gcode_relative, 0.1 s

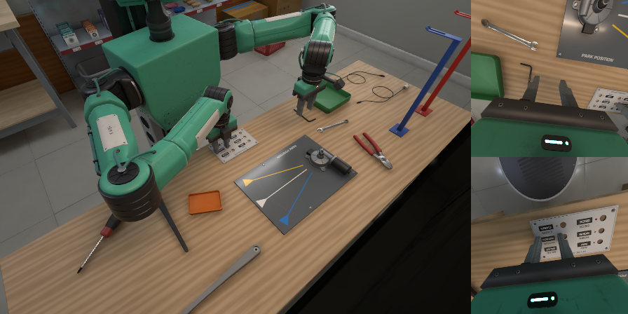R 330 -29 17, 0 -1 -100, 16 99 -1, 34. L 472 255 96, 0 0 -100, -17 -99 0, 42. Base. Camera 798 -430 694, -45 46 -77, 72 69 -2

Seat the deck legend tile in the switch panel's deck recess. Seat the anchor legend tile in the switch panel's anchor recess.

T1 G91 G1 X-0.7 Y-0.8 Z0.1
